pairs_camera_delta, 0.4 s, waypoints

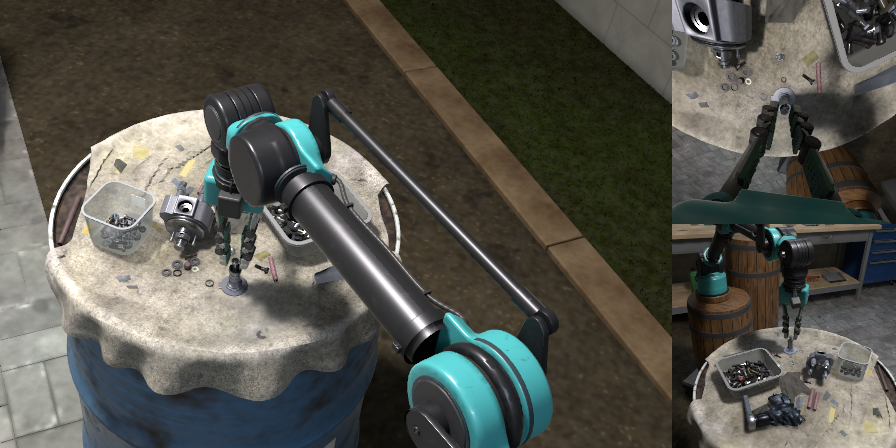R -151 44 1284, -10 72 69, 98 20 -6, 18. Camera 1009, 11 -72 -69

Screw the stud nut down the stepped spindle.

position x=+0 y=+0 z=+0 rotation rx=-0.1 ry=+0.0 rz=-0.1 grip=-9
